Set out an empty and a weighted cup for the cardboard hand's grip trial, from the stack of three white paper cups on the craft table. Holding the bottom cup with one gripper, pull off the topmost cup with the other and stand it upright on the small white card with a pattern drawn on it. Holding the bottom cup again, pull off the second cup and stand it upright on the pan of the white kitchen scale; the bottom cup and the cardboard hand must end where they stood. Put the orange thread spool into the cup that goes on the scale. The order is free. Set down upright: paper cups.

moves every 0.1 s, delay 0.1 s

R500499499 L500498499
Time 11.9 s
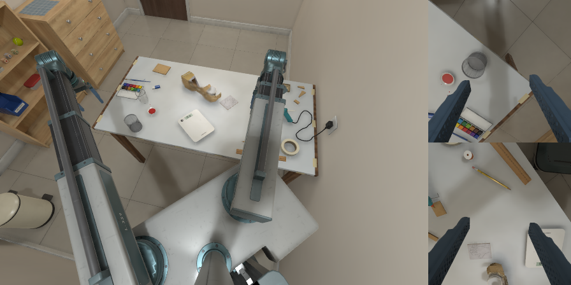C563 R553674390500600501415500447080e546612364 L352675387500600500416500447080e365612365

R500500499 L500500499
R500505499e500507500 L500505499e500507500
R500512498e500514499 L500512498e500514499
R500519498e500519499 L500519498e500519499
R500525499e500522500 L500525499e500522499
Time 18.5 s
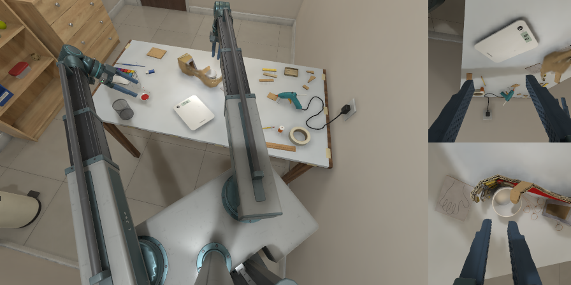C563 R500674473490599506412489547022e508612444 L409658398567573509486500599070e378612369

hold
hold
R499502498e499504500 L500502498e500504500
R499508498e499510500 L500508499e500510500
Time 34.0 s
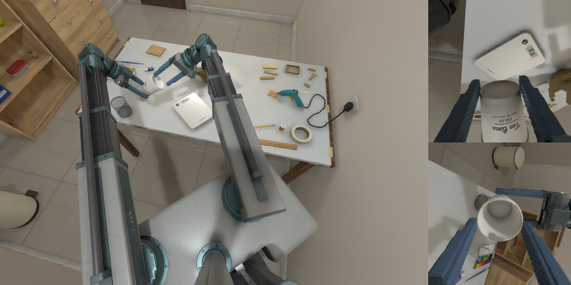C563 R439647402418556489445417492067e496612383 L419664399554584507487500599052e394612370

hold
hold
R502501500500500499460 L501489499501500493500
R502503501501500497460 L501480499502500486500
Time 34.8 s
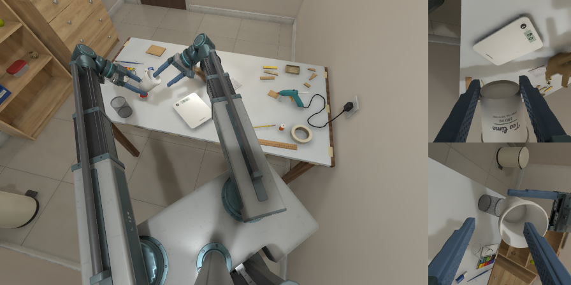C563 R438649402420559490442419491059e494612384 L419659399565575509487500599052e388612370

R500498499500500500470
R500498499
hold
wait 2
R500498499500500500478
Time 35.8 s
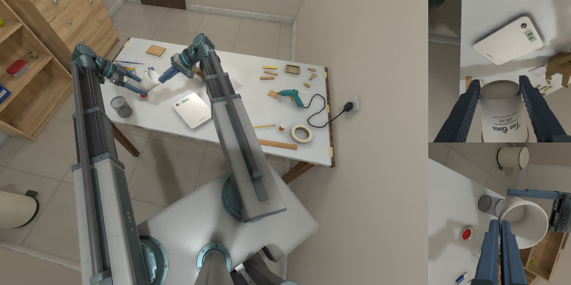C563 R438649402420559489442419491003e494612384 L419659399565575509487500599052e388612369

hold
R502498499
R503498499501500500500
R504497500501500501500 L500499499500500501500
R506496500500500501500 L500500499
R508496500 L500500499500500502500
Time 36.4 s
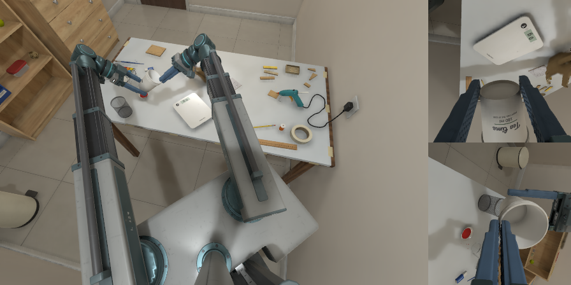C563 R439648402419558490442419491003e495612384 L419659399565575509487500599052e388612369

R509495500500500502500 L500501499
R511494500500500502500 L500501499499500502500
R514493500500500503500 L501502499499500503500
R517492501499500503500 L501503499500500503500
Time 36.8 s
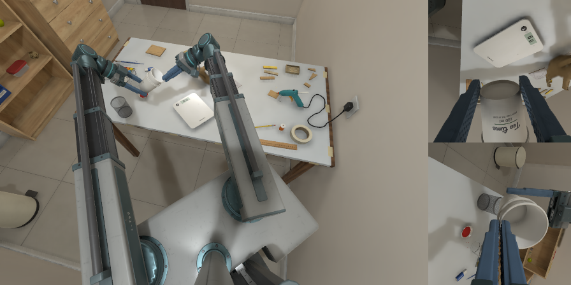C563 R442647403418556490444417491003e499612384 L419660399563577508487500599052e389612370

R519492501499500503500 L500503499500500504500
R520492501500500503500 L499503499500500504500
R521492501500500503500 L500502499500500503500
R522492502500500503500 L500502499500500503500
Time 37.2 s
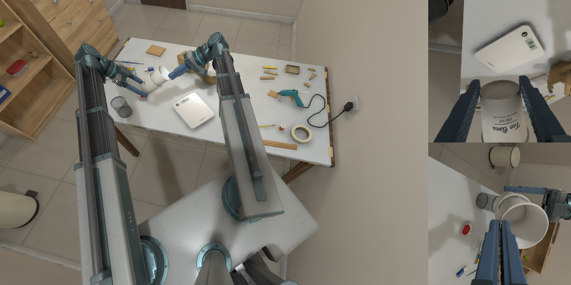C563 R450645404415552489448415492003e506612385 L419662399559580508487500599052e392612370

R524493503499500503500 L500501499
R529498507499500500500 L500500499500500501500
R534505512499501496500
R538515520498502491500
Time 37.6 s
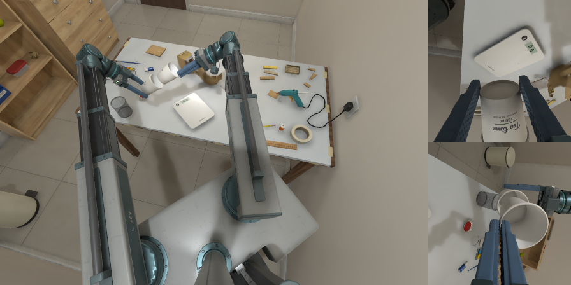C563 R461643406414549489451413493003e516612387 L419663399557582508487500599052e393612370

R541522525498503486500
R543526528498504484500
R543526527498504483500
R544525528499504483500
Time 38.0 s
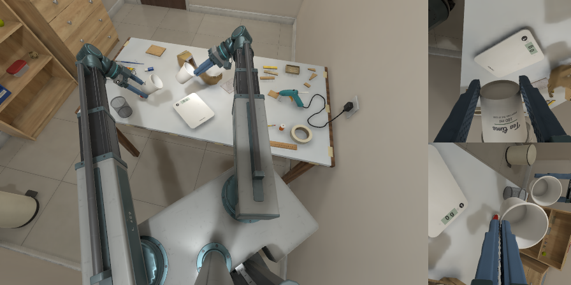C563 R478651416423563491437422498003e525612396 L419663399557582508487500599052e393612370

R544523528499505483500
R545522529499505483500
R545520529499505482500
R545518530500505482500
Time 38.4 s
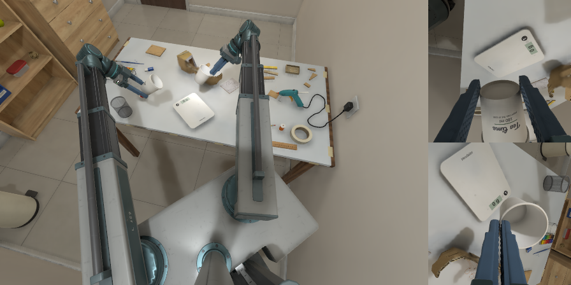C563 R497662428440580493420440504003e532612407 L419663399557582508487500599052e393612370

R546516530500506482500
R546514531501506482500
R546512531501506482500
R545510533501507482500
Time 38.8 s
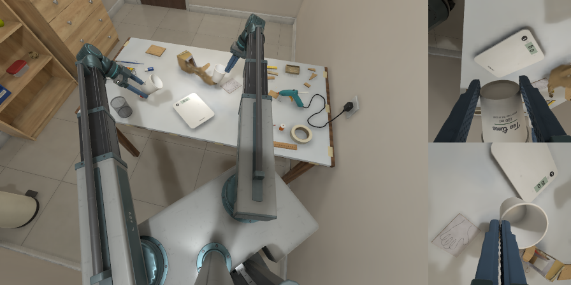C563 R516670442461592497408462511003e538612418 L419663399557582508487500599052e393612370

R542507534502507483500
R532504534502505485500
R518501531501504489500
R502499524501502494500
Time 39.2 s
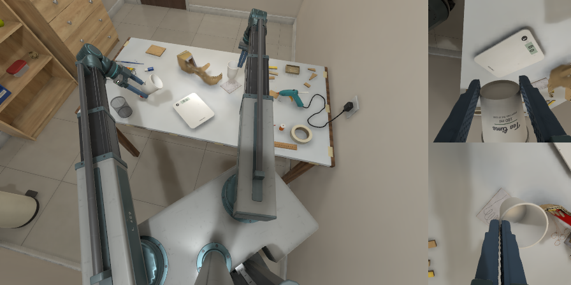C563 R534674456484599501403484520003e540612430 L419663399557582508487500599052e393612370

R493498516
R493497507
hold
R499497499
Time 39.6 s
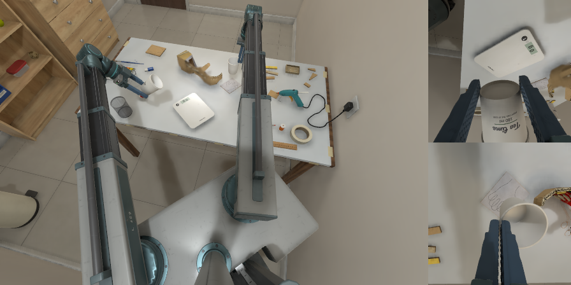C563 R533674464490599502403490521003e537612437 L419663399557582508487500599052e393612370

hold
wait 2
R500499499 L500500499
R500505499e499507500 L500505499e500507501
R500512498e499515500 L500513498e500515501
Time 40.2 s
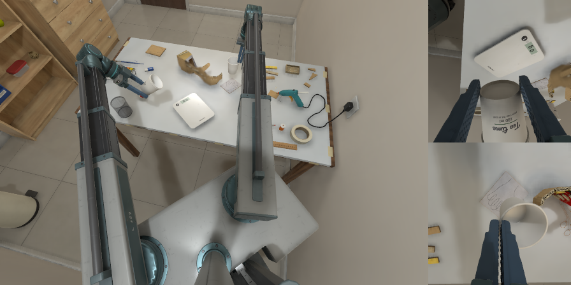C563 R533674465489599502403489521003e537612437 L419663399557582508487500599052e393612370

R500520498e499520500 L500520498e501520500
R500525499e498522501 L500526499e503522501
R499527499e498523501 L500527499e503523502
R499527499e498523501 L499526499500500499500e502523501
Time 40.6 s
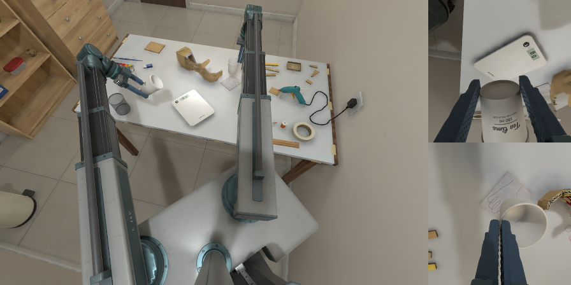C563 R533674464490599502403490521003e537612437 L419664399556582507487500599052e393612370

R500527499e499522501 L499526499e501522501
R500526499e500522501 L500525499e501522501
R500526499e500522500 L500524499e500522500
R500526499e500522500 L500523499e500522500
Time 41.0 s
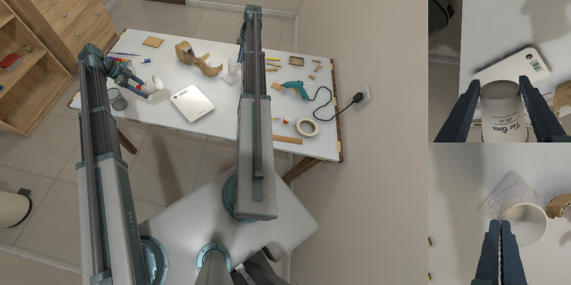C563 R533674465490599502403490521003e537612437 L419664399555583507487500599052e394612370

R500523499e500522500 L500521499e498522500
R500516499e501519500 L500515498e497519500
R500507498 L499506498
hold
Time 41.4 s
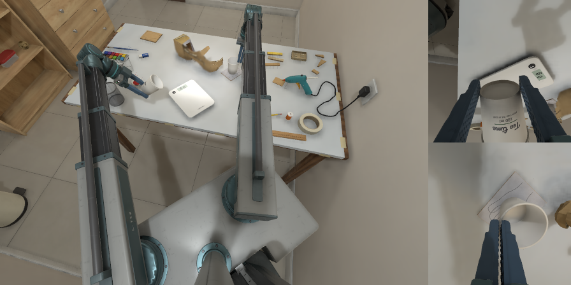C563 R533674465490599502403489521003e537612437 L419663399557582507487500599052e393612370

hold
hold
hold
R500498499500500500520 L500499499500500500497
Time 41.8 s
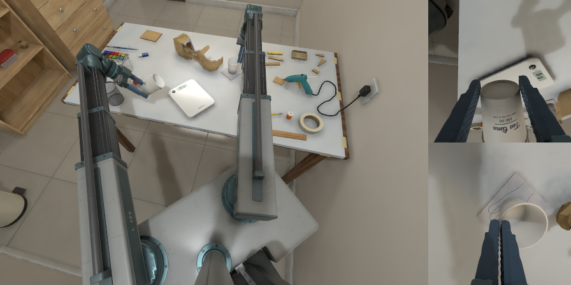C563 R533674464489599502403489521003e537612437 L419663399557582507487500599051e393612370

L500499499500500500509
hold
L500498499500500500509
L500498499500500500509
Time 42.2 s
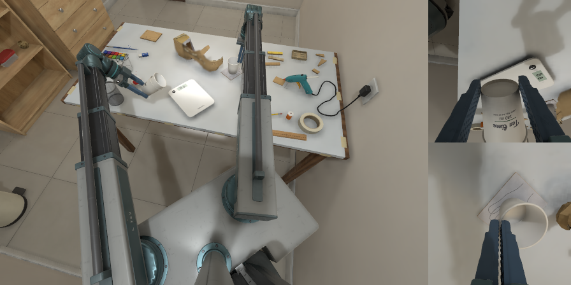C563 R533674464489599502403489521008e537612437 L419663399556582507487500599050e393612370

hold
hold
hold
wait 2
R499496499 L500496499
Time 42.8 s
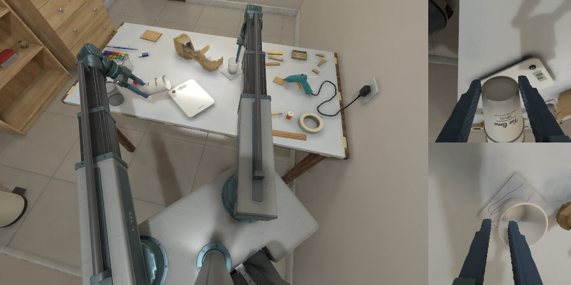C563 R533674464489599502403489521023e537612437 L419663399557582507487500599050e393612370

R499489499e499491500 L500489499500500500509e499491500
R500480499e499483500 L499480499e499483500
R500474499e500478500 L499474498e498478499
R500473499e500477500 L500473498501500500509e499477499
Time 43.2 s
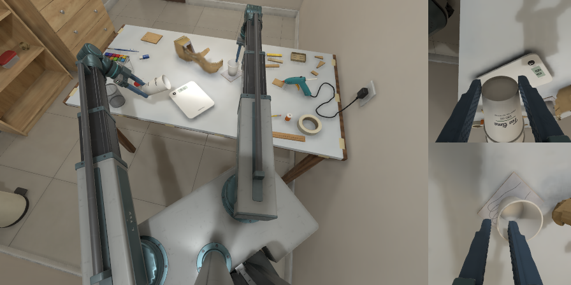C563 R533674464490599502403489521023e537613437 L419663399557582507487501599049e393613370

R500476499e499478500 L500476499e500478499
R500483499e499485500 L500483499e500485501
L500493499500500500509
L500498499
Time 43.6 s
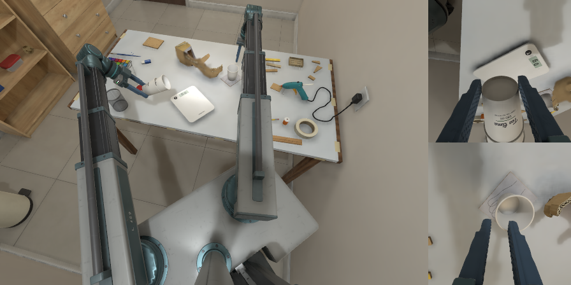C563 R533674465490599502403489521023e537612438 L419663399557582508487500599049e393612370

hold
hold
R490497491500499503540 L500498499500500500509
R479495482499497507540
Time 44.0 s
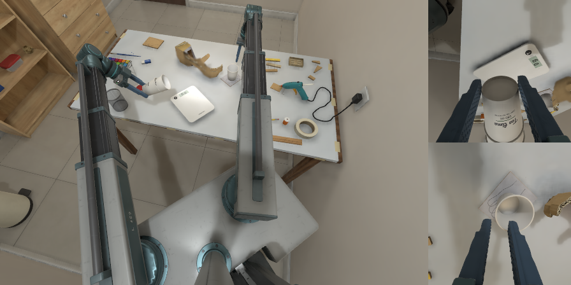C563 R533674464489599502403489521023e537612437 L419663399557582508487500599049e393612370

R467493472499496511540 L499499498500500501500
R460491467499495514540
R456489465500494515538 L500499499500500501500
R456488465500494515500
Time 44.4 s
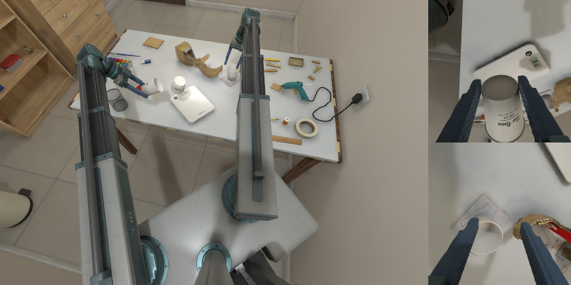C563 R518672453472596499405473515064e534612429 L419664399556582507487500599049e393612370

R457486465500494515500 L500500499500500501500
R457484465500494515500 L500500499500500501500
R458483465500495515500 L500499499500500501500
R458482466500495515500 L500499499500500501500
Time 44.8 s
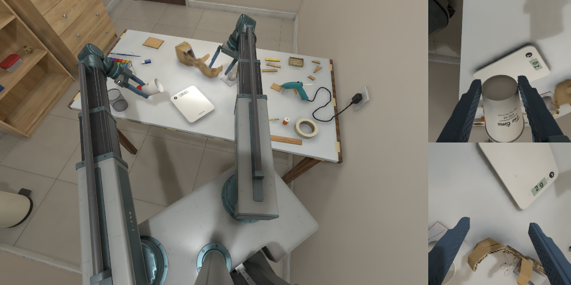C563 R500667438453588496412453507080e529612416 L419664399555583507487500599049e394612370

R458480466501495515500
R459479467501495515500 L500499499500500501500
R460478466501495515500
R460477467501495514500 L500499499500500501500
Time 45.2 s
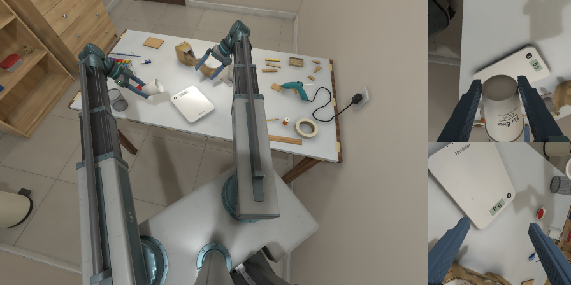C563 R482660425435576493424435500080e523612404 L419664399554584507487500599048e395612370

R459476467502496514500 L499500499
R460475468502497514500 L499500499500500501500
R459476469502497513500 L500499499500500501500
R458478472502497512500 L500499499500500501500
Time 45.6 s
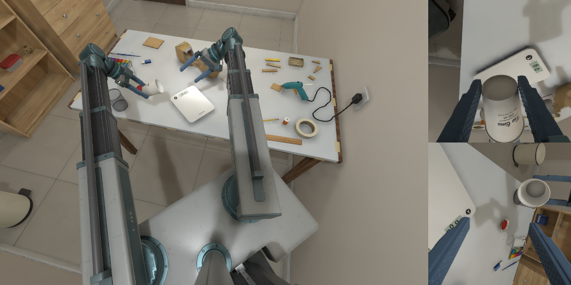C563 R465651411422562491439421495080e516612392 L419665399553585507487500599048e395612370

R460484479501498508500 L500499499
R465490487500499505500 L500499499500500501500
R472494493
R480497496
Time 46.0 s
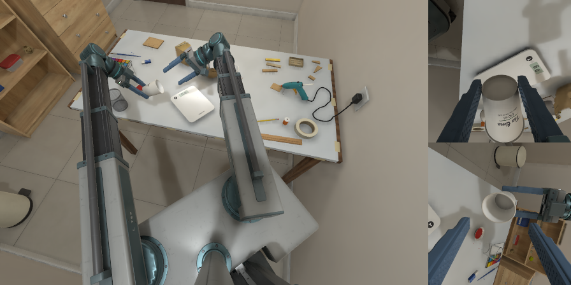C563 R449645403416553490447415492080e506612385 L419665399552585507487500599048e396612370

R489498498
hold
hold
hold
R513498500 L500497499500500499500
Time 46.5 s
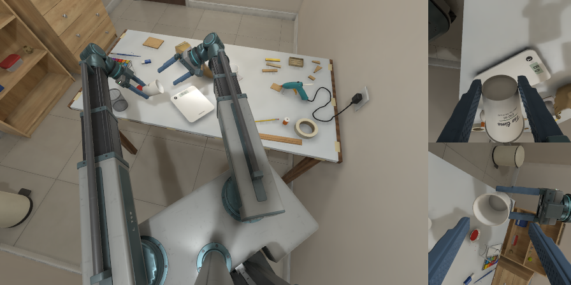C563 R445645403416553490447415492080e502612384 L419665399552585507487500599048e396612370

R527499502501500499500 L500495499501500497500
R541505502501500496500 L500493499501500496500
R548511499501500493500 L500491499501500495500
R552519496501500488500 L501490499501500494500
